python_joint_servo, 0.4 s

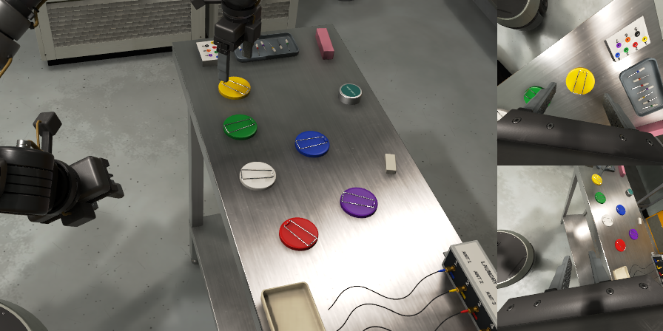R joints 123 3 -94 90 -42 29 -118, 462 167 204, -3 64 -77, 67 58 46, 33. L joints -17 126 -8 81 -67 39 92, 382 688 71, 0 -1 -100, 0 100 -1, 86. Torso joints 555. Camera 922 -295 948, -31 61 -73, 87 50 5
right.servo_j([2.155, 0.055, -1.633, 1.566, -0.738, 0.504, -2.053])
right.gripper.move(0.033)
left.servo_j([-0.295, 2.205, -0.144, 1.415, -1.174, 0.679, 1.605])
left.gripper.move(0.086)
torso.move(0.555)

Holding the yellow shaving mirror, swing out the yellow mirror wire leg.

right.servo_j([1.851, 0.125, -1.503, 1.684, -0.548, 0.177, -1.773])
left.servo_j([-0.299, 2.191, -0.140, 1.425, -1.163, 0.654, 1.617])
